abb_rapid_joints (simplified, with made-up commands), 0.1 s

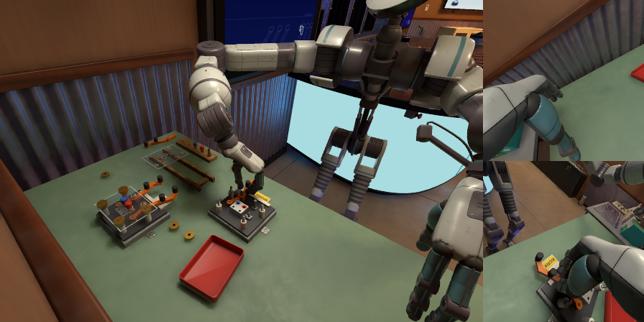R joints 109 59 -98 104 115 -65 -67, 622 -234 72, 1 -9 -100, -23 97 -9, 11, tips 22 41 153, 34 74 154, 9 72 154. L joints 84 40 -42 102 46 -93 39, 811 219 241, 0 -1 -100, -100 0 0, 119, tips 21 14 152, 30 -130 154, 6 -130 154. Torso joints 481. Base. Camera 1167 80 600, -70 -43 -56, -55 84 4
T_ROB_R: MoveAbsJ [109.0,59.2,-97.6,103.7,115.4,-65.2,-67.4], v10, fine, tool0;
T_ROB_R: g_MoveTo 11.1;
T_ROB_R: Set_thumb [22.0,41.4,153.4];
T_ROB_R: Set_index [33.9,73.8,154.2];
T_ROB_R: Set_middle [9.1,72.1,154.0];
T_ROB_L: MoveAbsJ [84.2,40.2,-42.1,101.6,45.6,-92.7,39.4], v10, fine, tool0;
T_ROB_L: g_MoveTo 119.0;
T_ROB_L: Set_thumb [21.4,13.5,151.9];
T_ROB_L: Set_index [29.9,-129.6,153.6];
T_ROB_L: Set_middle [5.8,-130.1,154.5];
Set_torso [480.9];
Set_base [0.0,0.0,0.0];

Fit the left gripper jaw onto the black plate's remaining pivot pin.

T_ROB_R: MoveAbsJ [110.4,60.3,-96.4,104.8,115.7,-66.3,-64.5], v150, fine, tool0;
T_ROB_R: g_MoveTo 24.6;
T_ROB_R: Set_thumb [21.0,34.4,153.4];
T_ROB_R: Set_index [33.9,81.8,154.2];
T_ROB_R: Set_middle [9.1,81.1,154.0];
